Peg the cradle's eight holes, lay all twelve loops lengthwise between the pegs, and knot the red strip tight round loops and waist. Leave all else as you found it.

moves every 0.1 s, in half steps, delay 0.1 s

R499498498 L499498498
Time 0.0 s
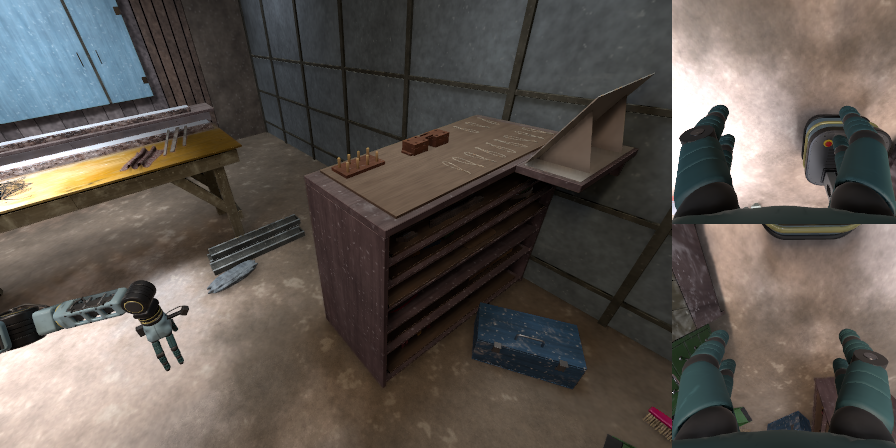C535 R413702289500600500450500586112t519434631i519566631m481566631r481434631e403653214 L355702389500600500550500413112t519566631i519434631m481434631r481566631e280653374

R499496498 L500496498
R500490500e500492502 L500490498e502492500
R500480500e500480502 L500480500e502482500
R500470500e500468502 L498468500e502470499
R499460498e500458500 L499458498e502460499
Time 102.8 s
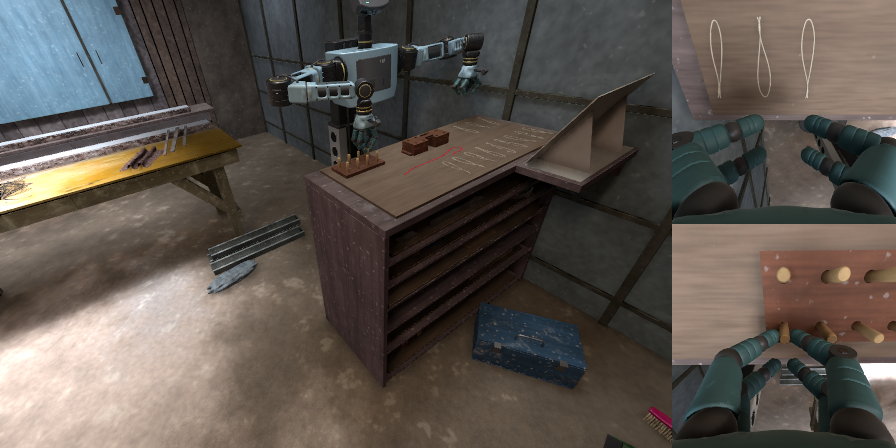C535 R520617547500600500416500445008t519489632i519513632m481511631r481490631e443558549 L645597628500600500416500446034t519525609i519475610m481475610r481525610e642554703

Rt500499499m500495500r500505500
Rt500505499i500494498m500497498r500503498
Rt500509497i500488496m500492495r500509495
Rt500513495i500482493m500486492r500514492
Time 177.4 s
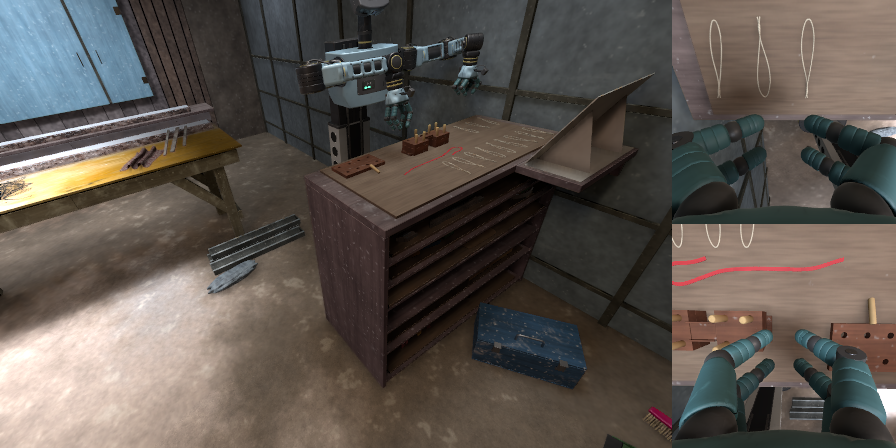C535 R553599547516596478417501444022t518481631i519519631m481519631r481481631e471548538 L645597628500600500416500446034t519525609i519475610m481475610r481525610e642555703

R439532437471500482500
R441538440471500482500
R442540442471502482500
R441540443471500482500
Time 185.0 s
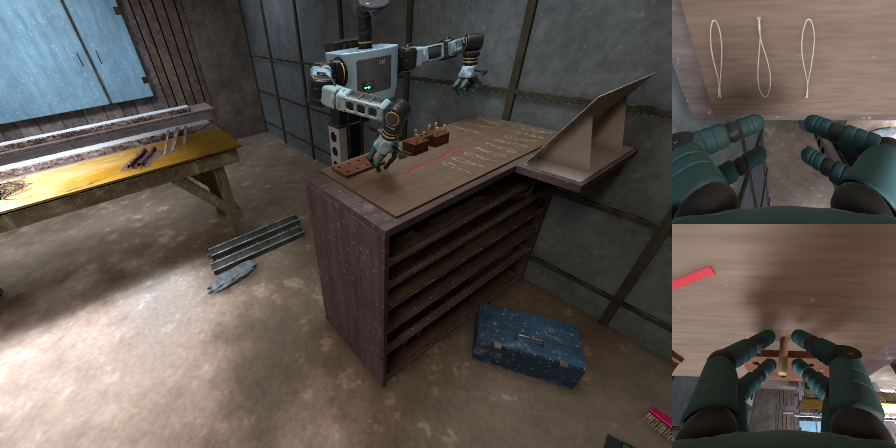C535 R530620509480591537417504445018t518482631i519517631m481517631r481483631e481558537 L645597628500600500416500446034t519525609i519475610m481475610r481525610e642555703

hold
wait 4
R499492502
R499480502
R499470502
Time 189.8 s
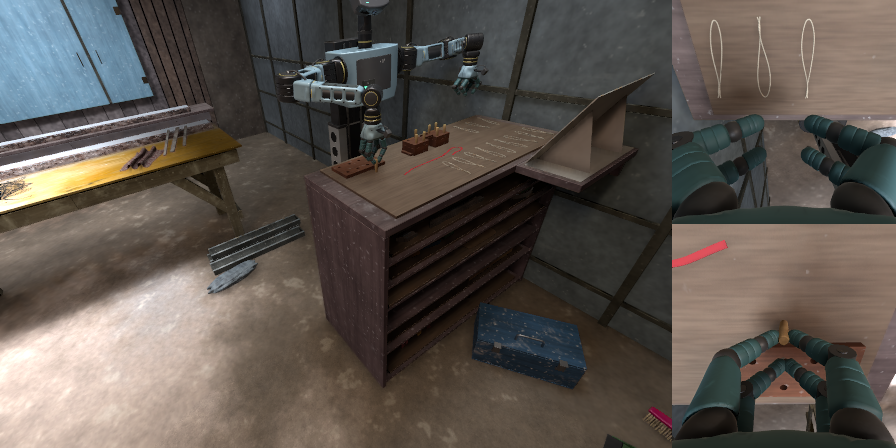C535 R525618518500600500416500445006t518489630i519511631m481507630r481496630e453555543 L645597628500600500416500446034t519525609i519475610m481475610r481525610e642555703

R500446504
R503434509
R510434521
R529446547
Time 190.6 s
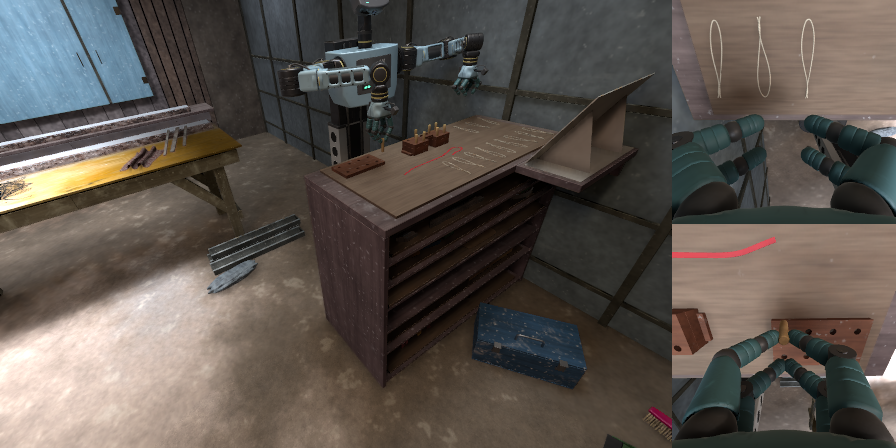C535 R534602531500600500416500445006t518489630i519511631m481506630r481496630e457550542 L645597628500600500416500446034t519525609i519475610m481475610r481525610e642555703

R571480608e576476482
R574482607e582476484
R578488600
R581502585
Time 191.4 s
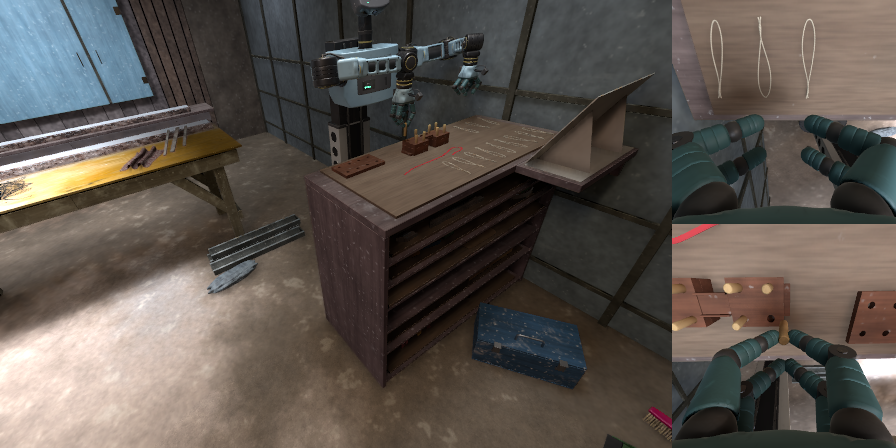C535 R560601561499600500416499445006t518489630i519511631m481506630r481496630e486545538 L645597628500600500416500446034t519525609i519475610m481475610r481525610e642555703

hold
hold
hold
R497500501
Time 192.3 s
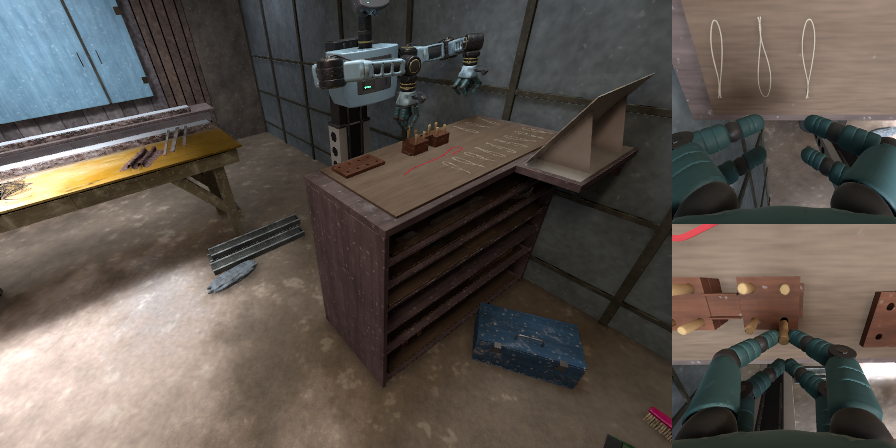C535 R563604563500600500416500445006t518489630i519511631m481506630r481496630e491546538 L645597628500600500416500446034t519525609i519475610m481475610r481525610e642555703

R497514501
R497514501
R497510501
hold
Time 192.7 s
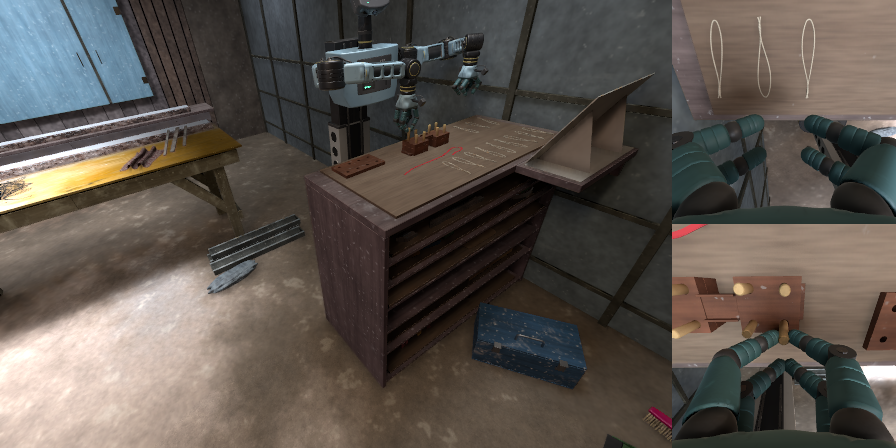C535 R563607563500600500416500445006t518489630i519511631m481506630r481496630e491547538 L645597628500600500416500446034t519525609i519475610m481475610r481525610e642555703

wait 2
R497502501t500516492i500474485m500476485r500524484
R497504501t500524486i500463473m500465473r500535472
R497512501t500526484i500461470m500463470r500537469
R497520501
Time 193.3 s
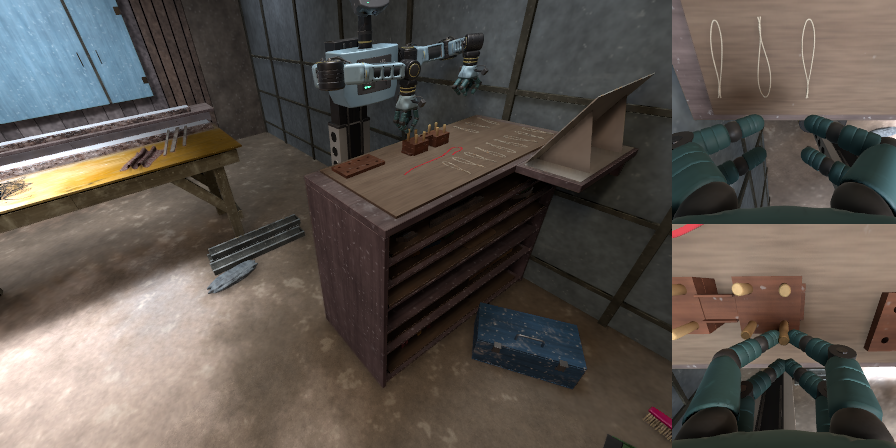C535 R563607563500600500416500445005t518490630i519510630m481506630r481496630e491547538 L645597628500600500416500446034t519525609i519475610m481475610r481525610e642555703

R497524501
R497526501t500525485
R497520501
R497514501
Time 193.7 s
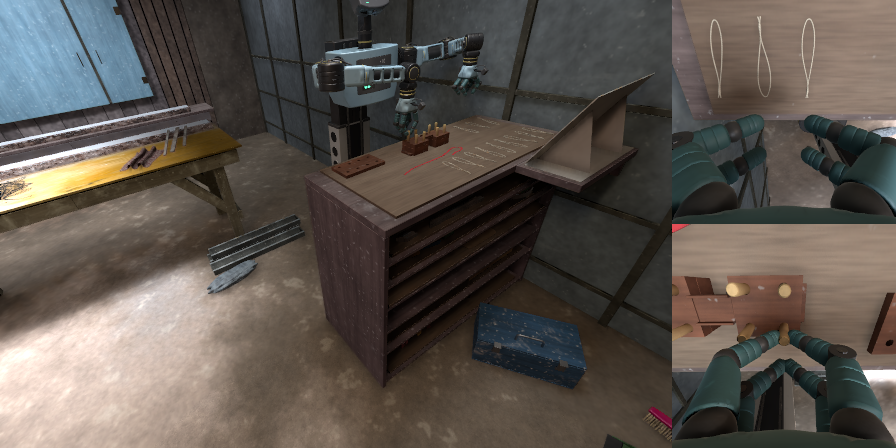C535 R563610563500600500416500445004t518490629i519510630m481506630r481496630e491549538 L645597628500600500416500446034t519525609i519475610m481475610r481525610e642555703

hold
hold
R497502501t500513494i500478488m500479488r500521487
R497496501t500499500i500500501m500501500r500501500
R497492501t500498500i500502500m500502500r500498500
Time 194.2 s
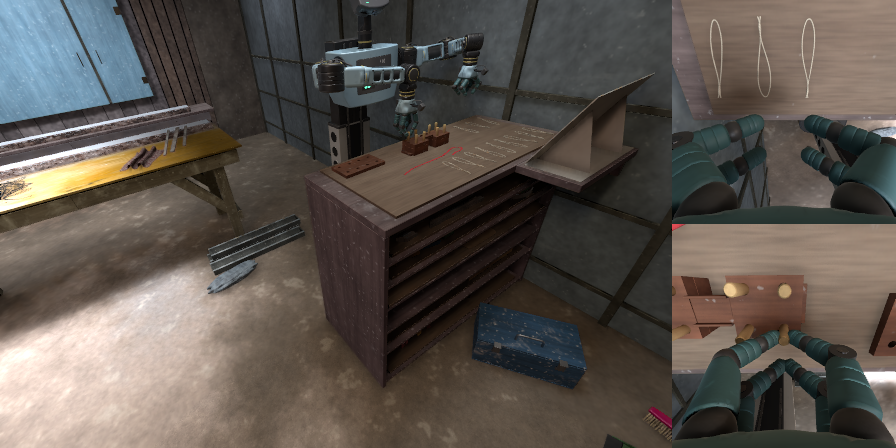C535 R563611563500600499416500445005t518489630i519511630m481506630r481496630e491549537 L645597628500600500416500446034t519525609i519475610m481475610r481525610e642555703

R497484501t500496500i500504500m500504500r500496500
R497470501t500493500i500507499m500509500r500488500
R497456501t500492501i500507500m500509500r500488500
R494452498t500497501i500504500
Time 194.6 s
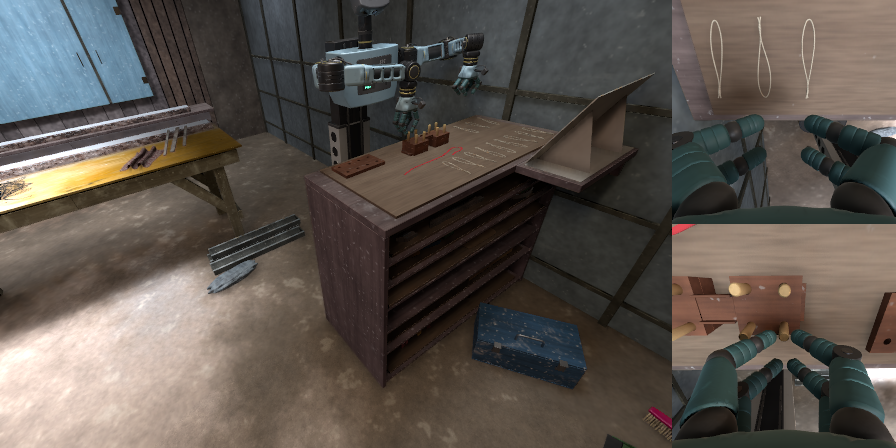C535 R563608563500600500416500445017t518483630i519516630m481513631r481489631e491548538 L645597628500600500416500446034t519525609i519475610m481475610r481525610e642555703

R489456495500506500500t500495501i500506501m500509501r500490501
R475468484500526500500t500484501i500517501m500519501r500481501
R461480472500550500500t500473500i500528500m500529500r500471500e455486500
R451488466500566500500t500472500i500529500m500530500r500470500
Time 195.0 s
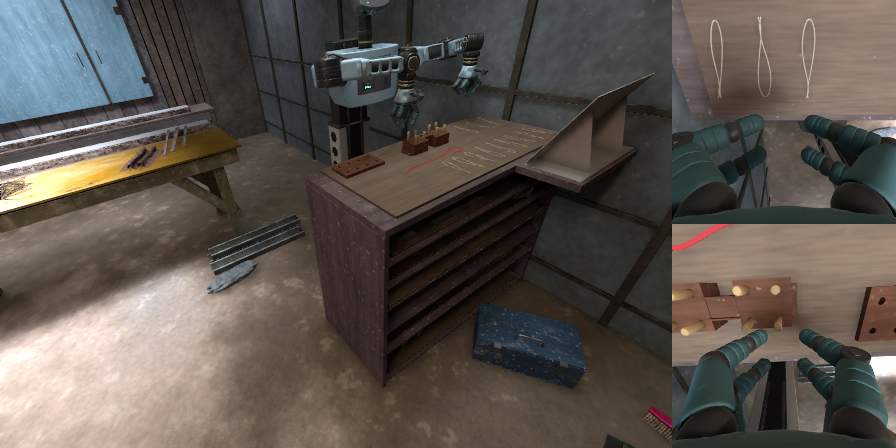C535 R561601561500600500412500453041t518471632i519528632m481527632r481473632e489545538 L645597628500600500416500446034t519525609i519475610m481475610r481525610e642555703

R447492464500572500500r500479499
R447492464500574500500
R448492462500574500500
R448490462500574500500t500499500
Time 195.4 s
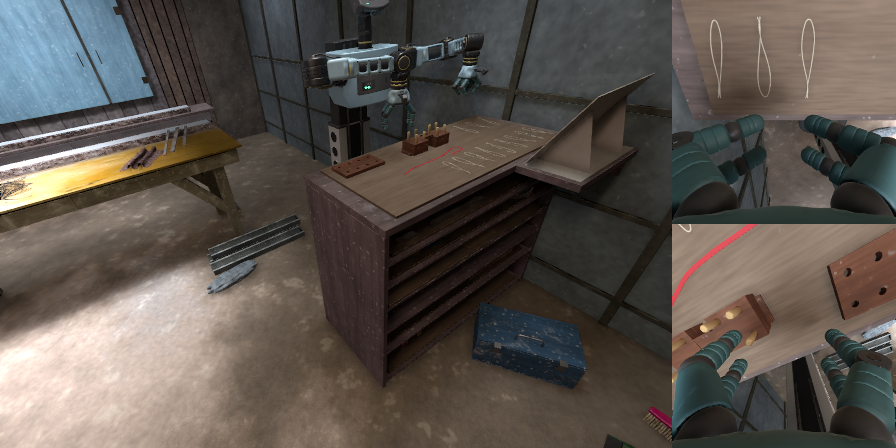C535 R552599555501600500400501494088t518448631i519551631m481552632r481448631e479544538 L645597628500600500416500446034t519525609i519475610m481475610r481525610e642555703

R447492464500572500500
R447492464501572503500i500501500
R447492464501572503500e447498511
R448492462499572502500e451496514
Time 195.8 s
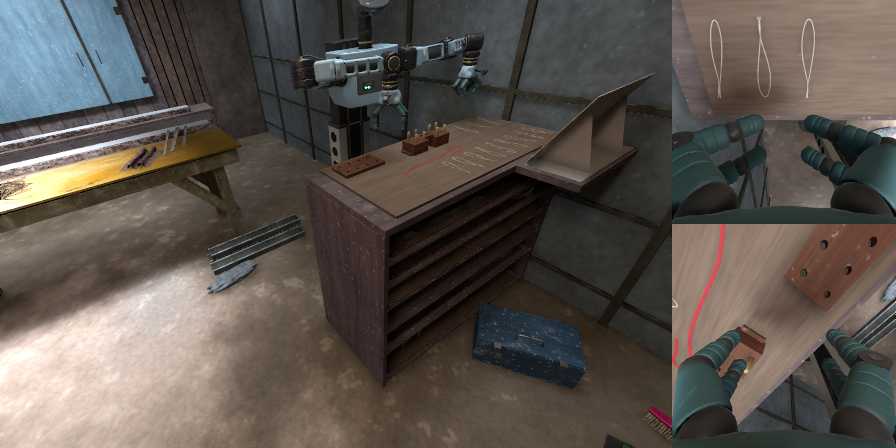C535 R543598548501600500408500538089t518447631i519552631m481553631r481447631e468545539 L645597628500600500416500446034t519525609i519475610m481475610r481525610e642555703

R450492463500574500500
R449492465500574500500
R451492466500570500500
R466494476499548502500
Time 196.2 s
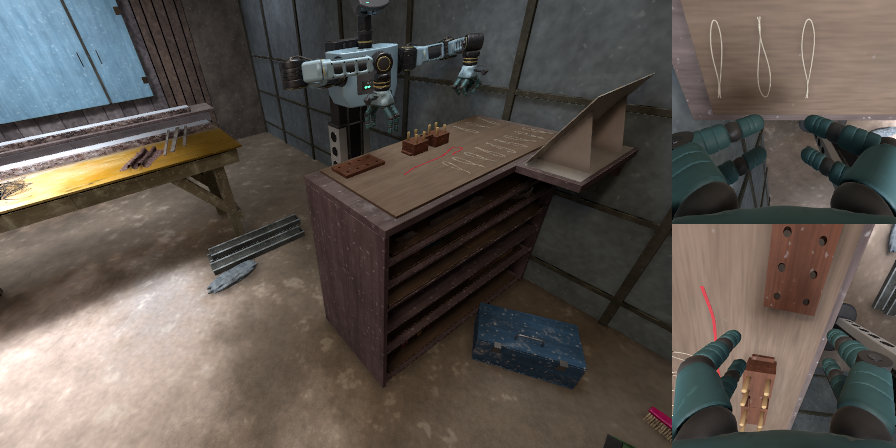C535 R535596541501600501433500575090t518447631i519553631m481553631r481447631e459545542 L645597628500600500416500446034t519525609i519475610m481475610r481525610e642555703

R481496488
hold
hold
hold
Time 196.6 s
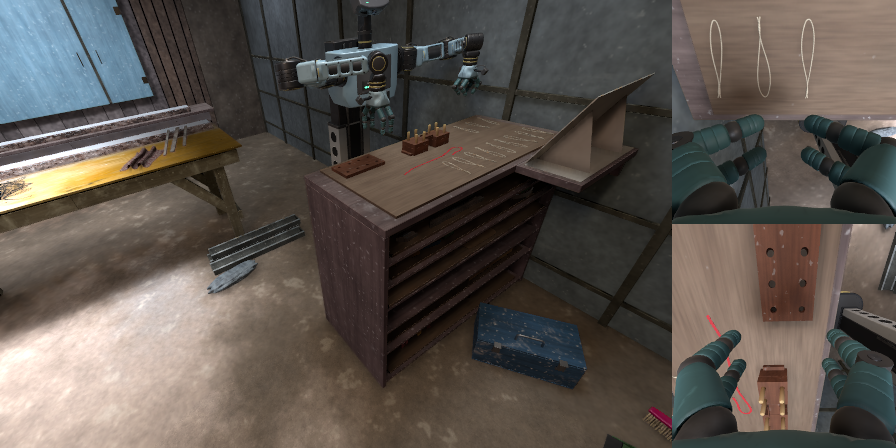C535 R532596539500600500446500584090t518447631i519553631m481553631r481447631e455545543 L645597628500600500416500446034t519525609i519475610m481475610r481525610e642555703

hold
hold
B500501497
B498502488
B496504474
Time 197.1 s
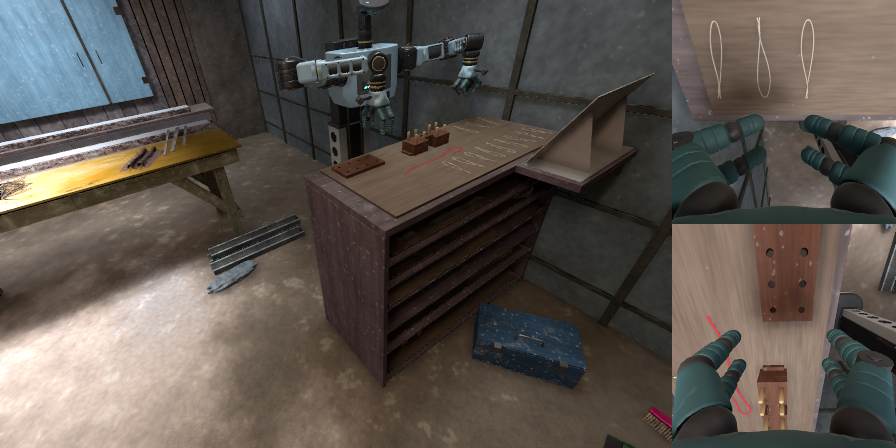C535 R531596539500600500446500584090t518447631i519553631m481553631r481447631e455545544 L645597627500600500416500446034t519525609i519475610m481475610r481525610e642555703

B494506461
B493509449
B492511439
B490512431
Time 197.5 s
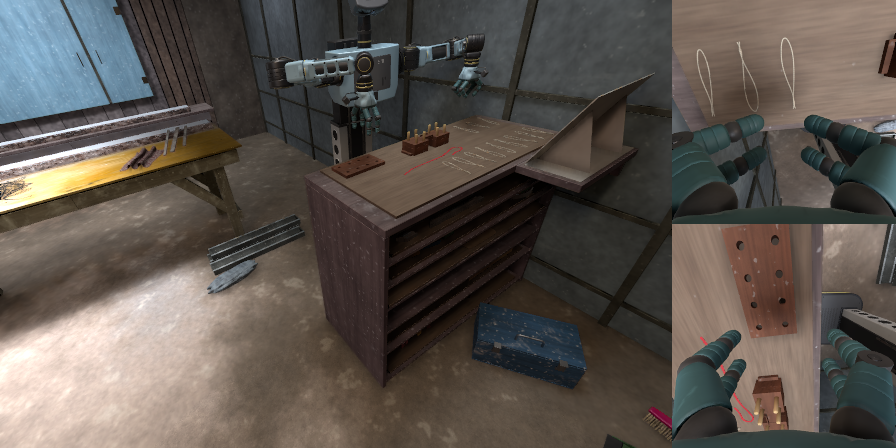C535 R518596543500600500457500590090t518447631i519553631m481553631r481447631e445545554 L642597616500600500410500457034t519525609i519475610m481475610r481525610e647555694

B490513425
B489514422
B490514422
B490513425
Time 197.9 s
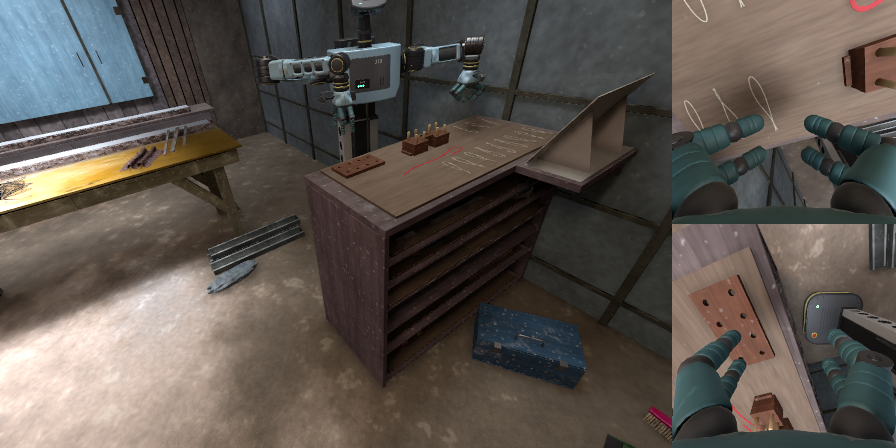C535 R497596553500600500478500597090t518447631i519553631m481553631r481447631e429545579 L634597598500600500402500478034t519525609i519475610m481475610r481525610e656555673

B491512430
B491511437
B492509447
B494507458
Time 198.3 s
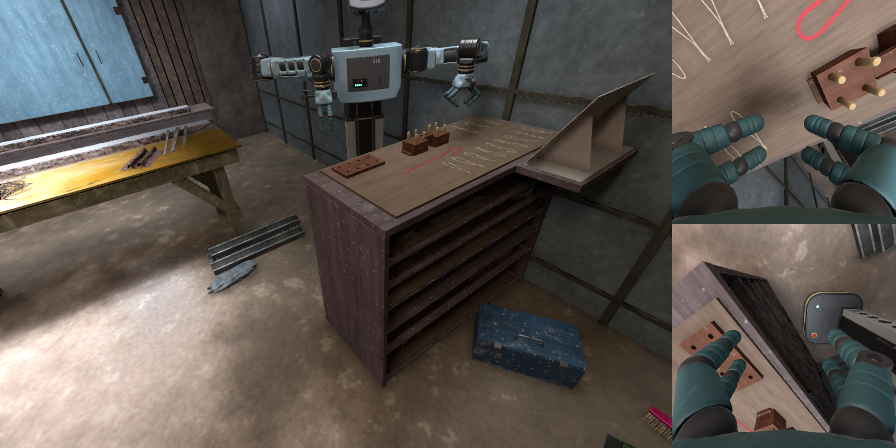C535 R481596566500600500497500600090t518447631i519553631m481553631r481447631e418545606 L623597583500600500400500497034t519525609i519475610m481475610r481525610e660555651

B496505471
B498503485
hold
hold
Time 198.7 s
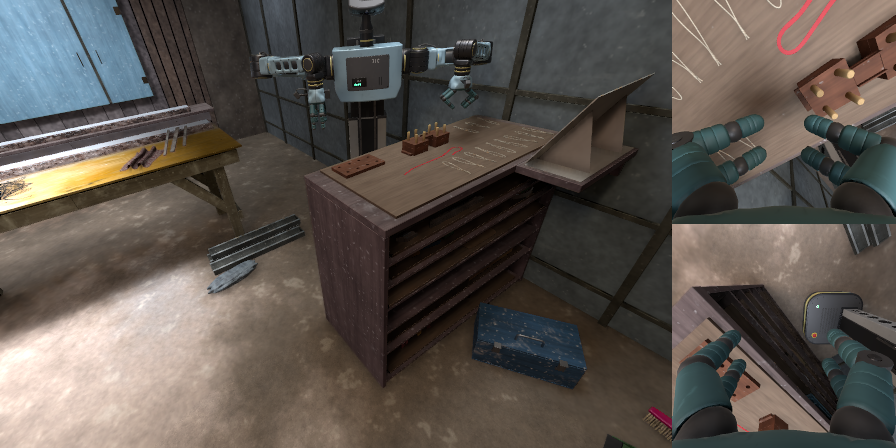C535 R475596571500600500505500600090t518447631i519553631m481553631r481447631e416545619 L619597578500600500400500505034t519525609i519475610m481475610r481525610e660555641

hold
hold
E503500
E521499
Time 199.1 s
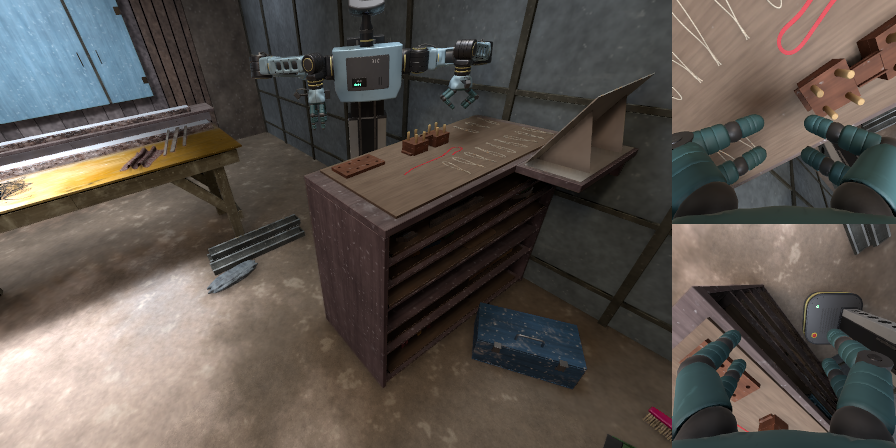C535 R475596571500600500504500600090t518447631i519553631m481553631r481447631e416545619 L619597578500600500400500505034t519525609i519475610m481475610r481525610e660555641

E551497
E584495
E606494
E609494
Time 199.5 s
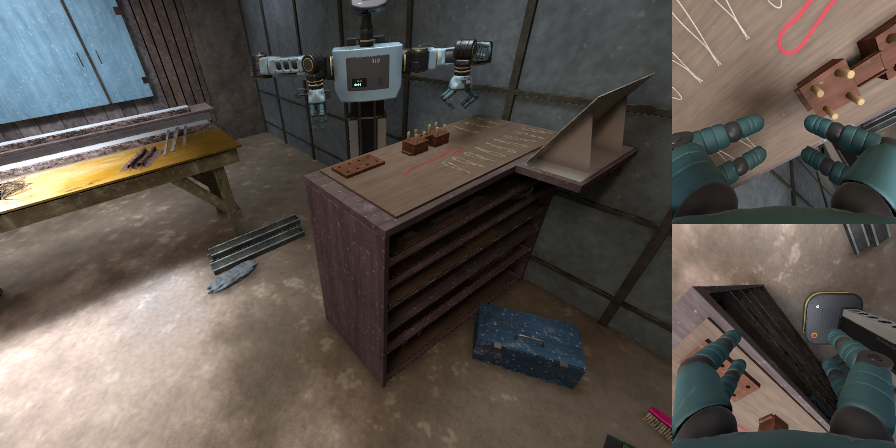C535 R475596571500600500504500600090t518447631i519553631m481553631r481447631e416545619 L619597578500600500400500505034t519525609i519475610m481475610r481525610e660555641

E592495
E560497
hold
hold
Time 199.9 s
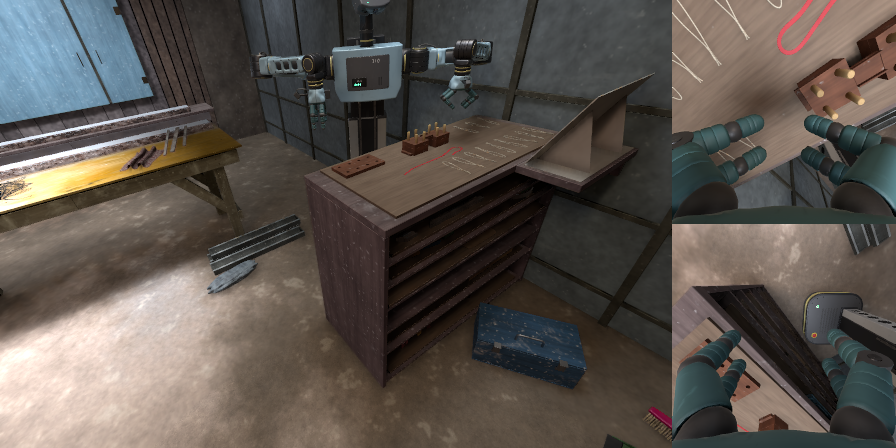C535 R475596571500600500504500600090t518447631i519553631m481553631r481447631e416545619 L619597578500600500400500505034t519525609i519475610m481475610r481525610e660555641

hold
hold
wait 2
L531510534500492500500
L565522565500486500500
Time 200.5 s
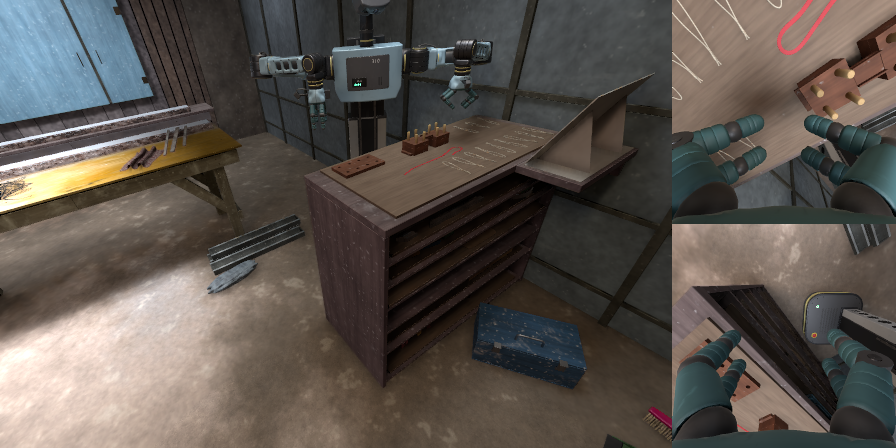C535 R475596571500600500504500600090t518447631i519553631m481553631r481447631e416545619 L619597578500600500400500505034t519525609i519475610m481475610r481525610e660555641

L590532590500480500500
L597534597500480500500
L596534596500480500500e466494637
L594532595501480498500e456496626
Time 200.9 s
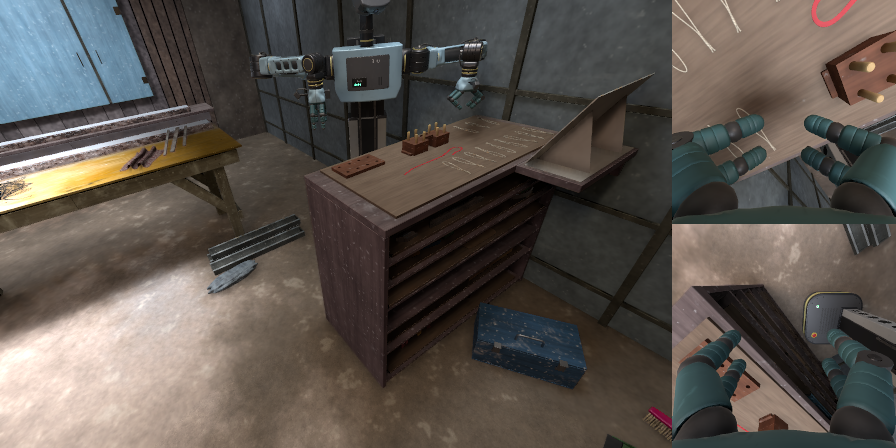C535 R475596571500600500504500600090t518447631i519553631m481553631r481447631e416545619 L632602591500600499400500495034t519525609i519475610m481475610r481525610e659554662

L593532592501478498500e450500617
L595532593501478498500e446502601
L597534594501480498500
L596534596501480498500
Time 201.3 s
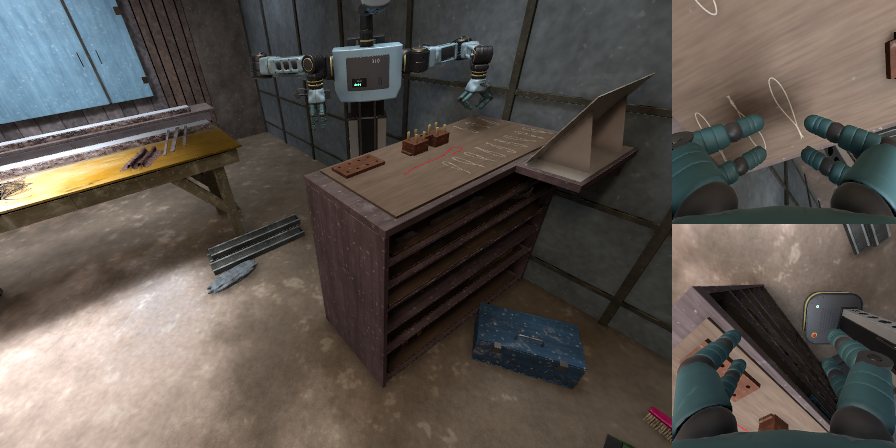C535 R475596571500600500504500600090t518447631i519553631m481553631r481447631e416545619 L649608607500600499402499482034t519525609i519475610m481475610r481525610e650554684

L596534596501480498500
L595532593501478498500e457500546
L589530587501480498500e464506539
L582530580501482498500e476472520
